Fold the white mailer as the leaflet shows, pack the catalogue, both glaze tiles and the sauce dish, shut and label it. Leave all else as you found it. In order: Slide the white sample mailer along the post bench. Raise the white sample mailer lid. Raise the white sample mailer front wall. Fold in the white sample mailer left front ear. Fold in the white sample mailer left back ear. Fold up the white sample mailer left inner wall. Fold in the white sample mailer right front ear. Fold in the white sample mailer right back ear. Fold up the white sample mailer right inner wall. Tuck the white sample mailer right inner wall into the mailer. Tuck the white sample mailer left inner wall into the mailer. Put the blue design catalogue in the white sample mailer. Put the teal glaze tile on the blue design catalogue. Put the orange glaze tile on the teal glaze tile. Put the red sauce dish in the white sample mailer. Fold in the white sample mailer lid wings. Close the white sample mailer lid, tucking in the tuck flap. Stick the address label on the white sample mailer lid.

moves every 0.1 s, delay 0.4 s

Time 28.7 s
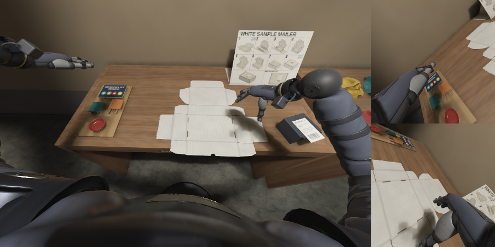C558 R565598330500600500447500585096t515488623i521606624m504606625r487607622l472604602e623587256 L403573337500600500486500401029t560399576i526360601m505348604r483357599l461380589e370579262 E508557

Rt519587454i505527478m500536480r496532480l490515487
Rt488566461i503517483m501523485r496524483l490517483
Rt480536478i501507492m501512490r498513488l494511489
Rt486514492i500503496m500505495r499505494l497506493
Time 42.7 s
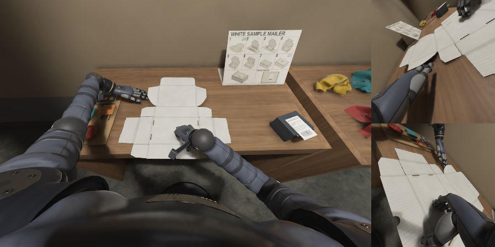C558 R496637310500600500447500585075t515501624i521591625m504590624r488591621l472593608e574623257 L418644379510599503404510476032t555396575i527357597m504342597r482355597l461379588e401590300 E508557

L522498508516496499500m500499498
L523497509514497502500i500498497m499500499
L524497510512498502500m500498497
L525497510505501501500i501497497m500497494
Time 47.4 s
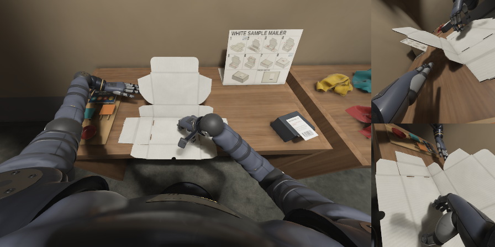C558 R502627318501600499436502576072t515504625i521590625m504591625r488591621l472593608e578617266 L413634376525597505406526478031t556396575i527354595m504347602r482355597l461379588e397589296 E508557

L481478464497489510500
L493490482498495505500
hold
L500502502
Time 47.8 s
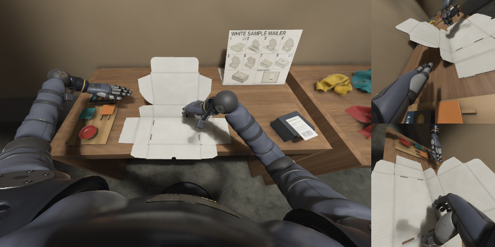C558 R508619328500600500424500565073t515503625i521590625m504591625r488591621l472593608e583611274 L399625361509600502409509460031t555396575i527354595m504347602r482355597l461379588e380587276 E508557

hold
L500500499
hold
R500501499 L501500498
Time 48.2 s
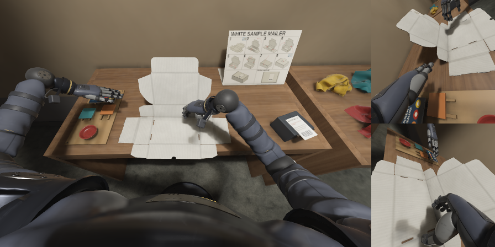C558 R508619329500600500424499565073t515503625i521590625m504591625r488591621l472593608e583611274 L394619352499600500413499450031t556396575i527354595m504347602r482355597l461379588e372580265 E508557

R500501499 L501500497
hold
hold
hold
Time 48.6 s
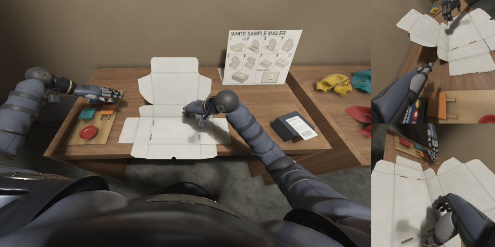C558 R508619329500600500424500565073t515503625i521590625m504591625r488591621l472593608e583611274 L394619352500600499413499450031t556396575i527354595m504347602r482355597l461379587e372580266 E508557

hold
R500499500 L500499500
R500494500e501492501 L500494499e500492499
R500486500e501484501 L501486500e500485499
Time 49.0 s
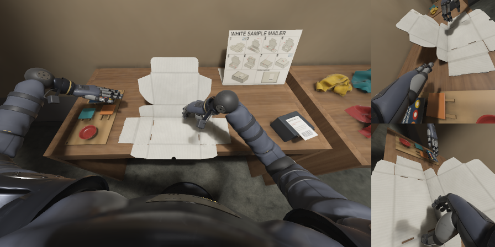C558 R508619328500600500424500565073t515503625i521590625m504591625r488591621l472593608e583611274 L394619351500600499413499450031t556396575i527354595m504347602r482355597l461379587e371580264 E508557

R501480500e500479500 L501480500e500480500
R501476499e499478501 L500476500e500478500
R500475499e499477502 L500474500e499477500
R499476500e499477503 L500475500e499478500
R500480500e499479501 L500480500e500480500
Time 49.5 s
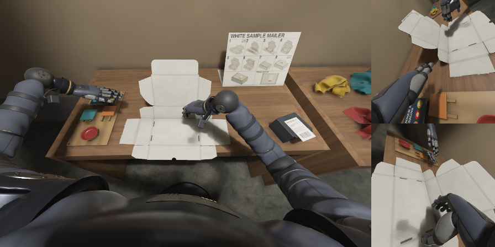C558 R508619328500600500424500565073t515503625i521590625m504591625r488591621l472593608e584611274 L394619351500600499413499450031t556396575i527354595m504347602r482355597l461379587e371581264 E508557

R500481500e500480500 L500481500e500480500
R501480500e500480500 L500480499e500480500
R501479500e500479501 L500479499e500480500
R500481499e500480500 L500481500e500481500
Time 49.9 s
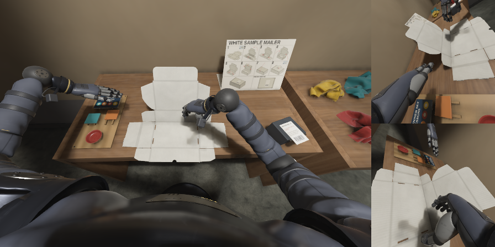C558 R508617328500600500424500565073t515503625i521590625m504591625r488591621l472593608e583611275 L394617351500600499413499450031t556396575i527354595m504347602r482355597l461379587e371580265 E508557

R500482499e499481499 L501482500e501481500
R500481500e499480499 L501481500e500480500
R500479500e499479501 L500479500e500479500
R500480500e500479501 L500480500e500480500
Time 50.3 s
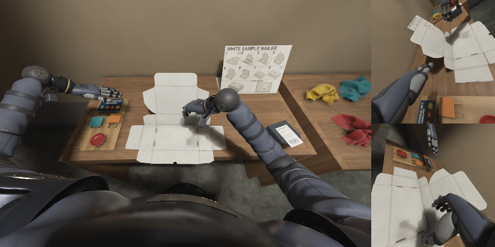C558 R508617328500600500424500565073t515503625i521590625m504591625r488591621l472593608e583611275 L394617351500600499413499450031t556396575i527354595m504347602r482355597l461379587e371580264 E508557

R500481500e500480500 L500481500e500481500
R500485500e500481498 L500485500e501482499
R501491500e500486497 L500490500e501487499
hold
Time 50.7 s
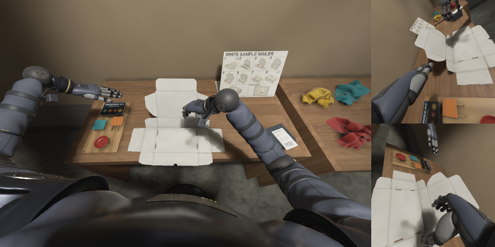C558 R508617328500600500424500565073t515503625i521590625m504591625r488591621l472593608e583611275 L394617351500600499413499450031t556396575i527354595m504347602r482355597l461379587e371580264 E508557

hold
L500500500
R500499500500500500500
hold
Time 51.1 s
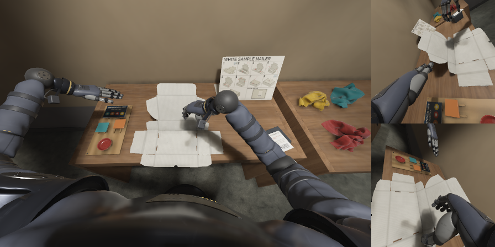C558 R508619328500600500424500565073t515503625i521590625m504591625r488591621l472593608e584611274 L394619351500600499413499450031t556396575i527354595m504347602r482355597l461379587e371580265 E508557

R497508500500497500500 L506501492498498502500
R490529502500490499500 L521507473491492508500
R485548504499484499500 L534512457485487513500
R484556504499482500500 L541513452483484515500
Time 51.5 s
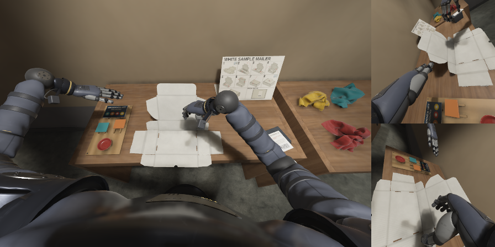C558 R508619328500600500424500565073t515503625i521590625m504591625r488591621l472593608e584610273 L394619351500600499413499450031t556396575i527354595m504347602r482355597l461379587e371580264 E508557

R484557504500482500500 L543513454483484515500
R483557504500482500500 L544514457483484514500
R482557505500482499500 L545515460483484514500
R483556505500482499500 L546517462483483514500
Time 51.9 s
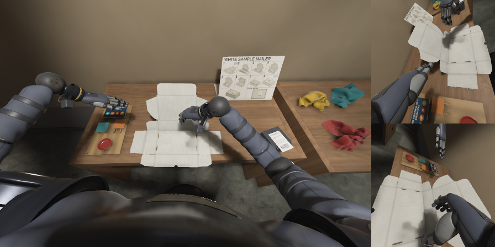C558 R504633329501600499414501551073t515503625i521590625m504591625r488591621l472593608e583612272 L404623338487598483422480441031t556396575i527354595m504347602r482355597l461379587e368576259 E508557

R486552504500484500500 L547517464484483514500
R492542503501491500500 L549517466484484514500e531536530
R497532501501497500500 L550517466485484512500e528521533
R500524499 L550516464488484509500e521510530
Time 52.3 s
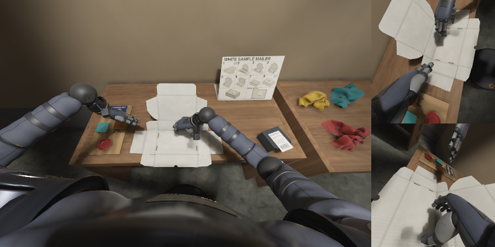C558 R496658331503600499404503527073t515503625i521590625m504591625r488591621l472593608e577614273 L422629318474586455445449434031t556396575i527354595m504347602r482355597l461379587e369576262 E508557

R501518499 L549515461491484505500e517505525
Ri500502500 L548514460494483502500e516506519
Rm499503501 L545515461495484501500e518515509
Rt500501500i500503501m499504502 L540517460496486500500
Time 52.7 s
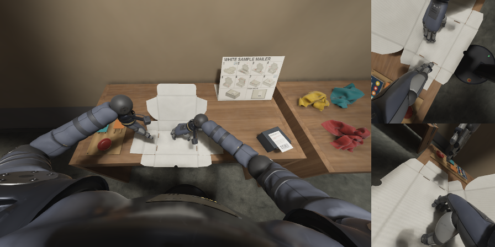C558 R493674332502600499401502515071t515503625i521589625m505589624r488591621l472593608e569615274 L443636302473568432473426438031t556396575i527354595m504347602r482355597l461379587e381591274 E508557

R504517498i500504501 L534521457498488500500
R504517498499500497500m499506502 L524527454500492500500
Rt500502500i500505500m499506501 L514525460501495499500
Ri500505500m499507501 L505514479
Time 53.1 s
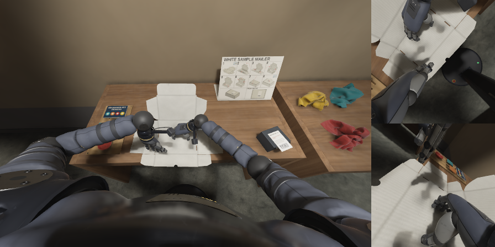C558 R492674333500600500401500515071t515502624i521588625m505588624r488591621l472593608e568615275 L463642285487561422490420440031t556396575i527354595m504347602r482355597l461379587e389595283 E508557

Ri500506499
Rm498507501
Ri500506499m498508501 L499500504
Ri500507499
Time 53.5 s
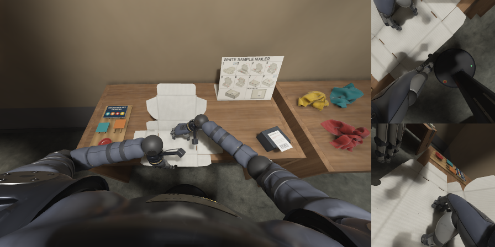C558 R492674334499600501401499515071t515502624i521589626m504588625r488591621l472593608e568615275 L473652267495561421496421439031t556396575i527354595m504347602r482355597l461379587e394605277 E508557

Rm498508501
Ri500505500m499509502 L499501504
Ri500498501m499510502
Rt500503501i500496501m499511503
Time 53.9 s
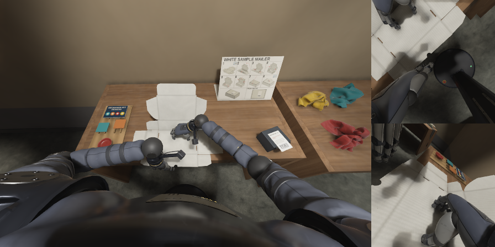C558 R492674333500600501401500515071t515503624i521589625m504589625r488591621l472593608e568615275 L473652266496561421496421439031t556396575i527354595m504347602r482355597l461379587e394606275 E508557

R500501502500500500500m499512502
Rt500503501i500495500
R498503502m499510501
Rt500500499m499503501
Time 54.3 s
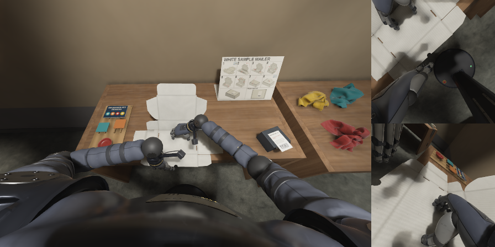C558 R492674333500600501401500515075t515502624i521595625m504588624r488591621l472593608e568615275 L473652266496561421496421439031t556396575i527354595m504347602r482355597l461379587e394606275 E508557

Ri500501500m499502500
R500503500m500501500
R501509500498500498500m500499500
R504517499498500496500 L499502501499500501500
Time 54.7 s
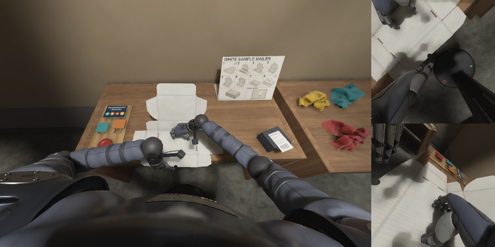C558 R492674333499600501401499514075t515503625i521590625m504596626r488591621l472593608e568615274 L473652266496561421496421439031t556396575i527354595m504347602r482355597l461379587e394605274 E508557

R506520497498501495500t499501501m500499501
R506520497m500498501
R506520498497500496500m500497502
R500502503500500500500m500497502
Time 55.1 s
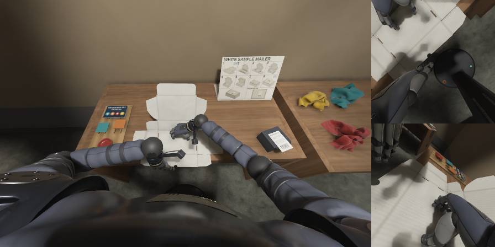C558 R492674333499600501401499514076t516502624i521591625m504595625r488591621l472593608e568615274 L473652266496561421496421439031t556396575i527354595m504347602r482355597l461379587e394605275 E508557

R501502503500500500500m500497502
Rt499502500m500496501
hold
hold
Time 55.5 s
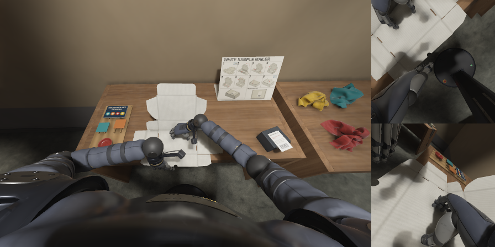C558 R491674334500600501401500515075t515502624i521590625m504594625r488591621l472593608e567615275 L473652266495560420497420440031t556396575i527354595m504347602r482355597l461379587e394606276 E508557

R505512497499500497500t499502500m500497500
R509520495498500496500
R510521495498501495500m500497500
Rt500502500 L501500501
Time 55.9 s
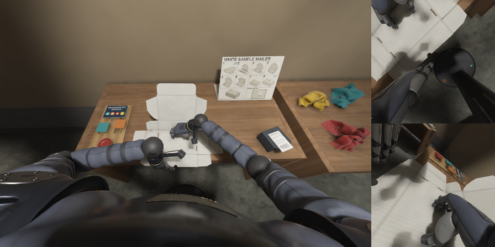C558 R491674334499600501401499515074t515502624i521591625m504592626r488591621l472593608e567615275 L473652266495560420496420440031t556396575i527354595m504347602r482355597l461379587e394606275 E508557

R509521496498500497500i500498500m501494501
Rm501494502
Rt502501501m501493502
Ri501497501
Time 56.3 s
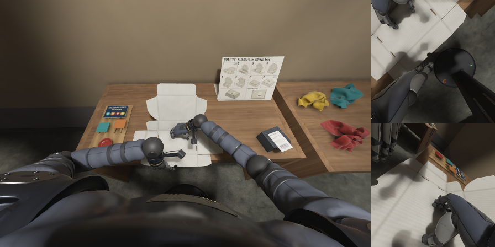C558 R492675334500600502401500515074t514503624i521592625m503594624r488591621l472593608e567615275 L473652267495560420496420440031t556396575i527354595m504347602r482355597l461379587e395606276 E508557

Rm501492502
hold
Rt502502501i500497501m501492502 L502500502
hold
Rt503502500m501491501
Ri500497500m501491501
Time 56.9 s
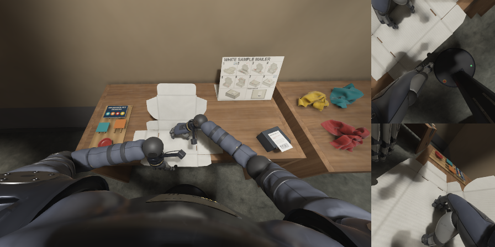C558 R491674334500600502401500515074t514503624i521591625m504593625r488591621l472593608e568615275 L473652266495560420496420440031t556396575i527354595m504347602r482355597l461379587e395606276 E508557

hold
L500507501503500500500
Rm501490501 L500519499508500499500
Ri500497500 L499527497513500499500
Rt503503501 L499529497516500499500
Rm501490501 L499528497519500499500
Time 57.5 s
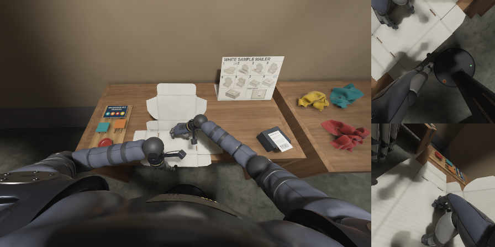C558 R491674334500600502401499515074t514502624i521591626m504592625r488591621l472593608e568615275 L473652266495560420496420440031t556396575i527354595m504347602r482355597l461379587e395606276 E508557

Rm501489501 L500527497525500499500
L500525496529500498500
Rt504504501 L501524497530500498500
L500524499531499498500e501507473
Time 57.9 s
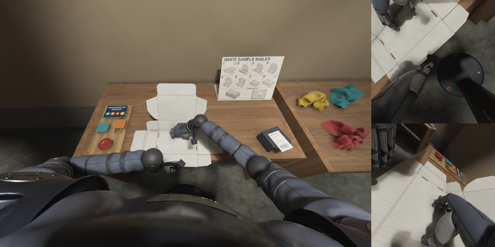C558 R491674334500600502401499515074t514502624i521591625m504592625r488591621l472593608e568615275 L473662265496573432495432427031t556396575i527354595m504347602r482355597l461379587e393607270 E508557

L501522500531499498500m500498498e505508475
Rm501488501 L501520502531500498500e508509477
L501519506531500498500m499497497e512511480
Ri499497500 L501514510528500498500m499498497
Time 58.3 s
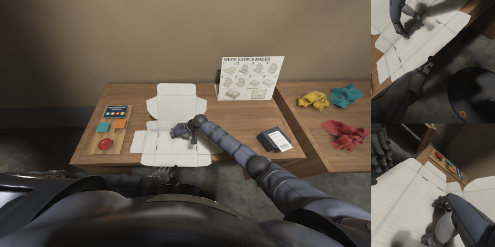C558 R491674334500600502401500515074t514502624i521591625m504592625r488591621l472593608e568615275 L473674264497594465494465406030t556396575i527354595m505348604r482355597l461379587e392610259 E508557

Rt504505500 L502504515522500498500m499494493
L502495520515500499500
Rm501487501 L501487526508500500500
L501482531501500500500m499491489r501498498
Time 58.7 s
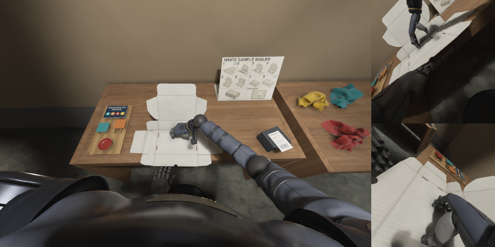C558 R491675334500600502401500515074t515502625i521591625m504592625r488591621l472593608e567615275 L473684265500600509494509401029t556396575i527354595m505349606r482355598l461379587e395614249 E508557

L501479534495501500500m500494491
Rt505505501i501499501m502487501 L500480536488501501500r502501501e488488526
L500481536483501502500r501502502
L500485533481501502500m501498496r500501501
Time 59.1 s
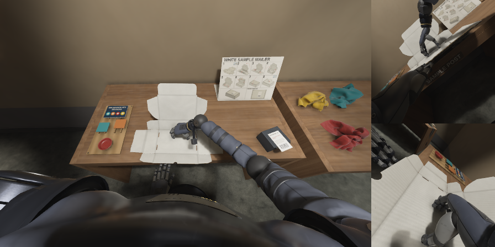C558 R492675335500600503401500515073t514502624i520590625m503592625r488591621l472593608e568615276 L473683271502595533495533406029t556396575i527354595m504349606r481355597l461379587e397616248 E508557

Rm502487501 L500489528480501501500m501499498
Ri501500500 L500492525481500501500m501500500
L500494524482500501500m501501502
L501496519485501500500m500501502
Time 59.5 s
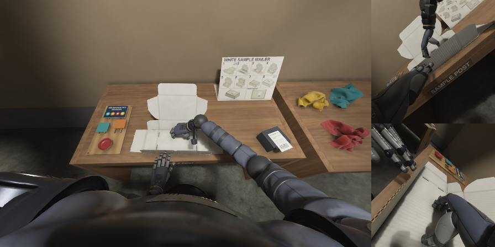C558 R492675335500600503401499515073t515502624i520590626m503591625r488591621l472593608e568615275 L473675283501598522495522403032t556396575i527354595m504343596r483354596l461379587e394612256 E508557

Rm502486500 Lm499501502
Rt504506500i501500499 Lm500501502
hold
Rt505506501i501500500 Lm501501502
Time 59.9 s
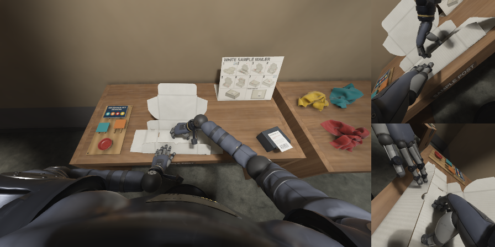C558 R492675335500600503401499515073t515502624i521590626m504592626r488591621l472593608e568615275 L473671291499600497495497400032t556396575i527354595m505344597r483355597l461378587e392608265 E508557

Ri501500500m501489501 Ll499498497
Rm501490501 Lm501501502
hold
Rm501491501
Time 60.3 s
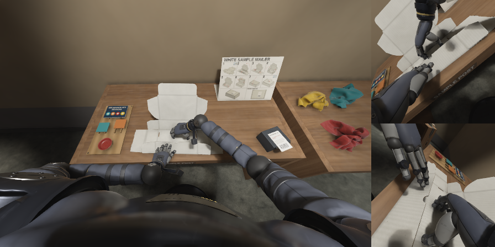C558 R492675335500600503401500515072t515503624i521590625m504589625r488591621l472593608e567615275 L473670293500600492494492400031t556396575i527354595m504346600r483355597l461378587e392607267 E508557

hold
Ri500501501 Lm502501501
Rm501492502 L499501493499500500500e499500499
L498499471505501500500e497503485
Rt506505500m501493501 L491502456508503499500m501502502e489499473
Ri499501500 L480509453508507499500e480488472
L461513462506515499500m499500500e464465483
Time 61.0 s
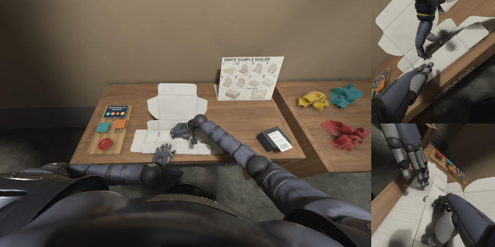C558 R492675335500600503401500515071t515503625i522590625m504589625r488591621l472593608e567615275 L473670293500600493495493400031t556396575i527354595m504346602r483355597l460379587e392607267 E508557

Rm500493501 L441513476503524499500e450437496
L429507491497530501500e449418506
Ri499500500m500494501 L428500504492531504500
L438494512489527506500
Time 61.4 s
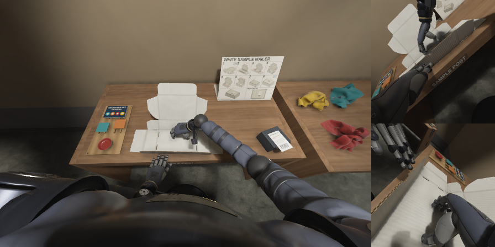C558 R492674335500600503401499515071t515504624i522591626m505590625r488591621l472593608e567615275 L467672275501600506487506401030t556396575i527354595m506348603r483355597l460379587e387606257 E508557

Rt506504501 L452490516489521507500
L463490518490517507500
Rm501495501 L468490519490515507500
L480491520492510506500
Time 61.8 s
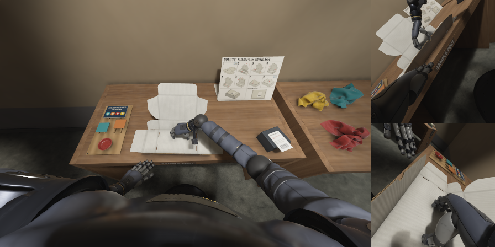C558 R492675334500600502401499515072t515503624i521591626m504589625r488591621l472593608e568615275 L438674271499600501447500415031t556396575i527354595m505347602r483355597l460379587e368576258 E508557

Ri499500499m501496501 L493491521494505506500
L500493520494503506500
L501493519493503507500
Rm501497502 L502493521493503507500
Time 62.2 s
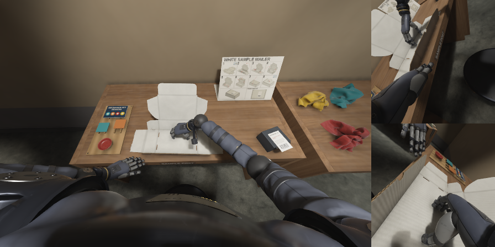C558 R492675334500600502401500514071t515503624i521591626m504589625r488591621l472593608e568615275 L422670278487598488429482431031t556396575i527354595m505347602r483355597l460379587e363555258 E508557

L506489531491506511500
Ri500499501 L512485541488509516500
Rt506503501m501498503 L520482545486511518500
L526482544486512518500
